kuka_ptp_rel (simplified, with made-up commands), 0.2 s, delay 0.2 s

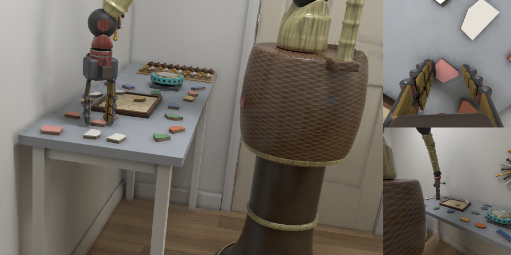R joints -8 45 29 76 0 31 -110, 663 85 28, 0 0 -100, 89 46 0, 55. Torso joints 308. Base. Camera 601 1467 457, -15 -94 -30, -99 13 10

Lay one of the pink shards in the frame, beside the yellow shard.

GRIP(40.2)
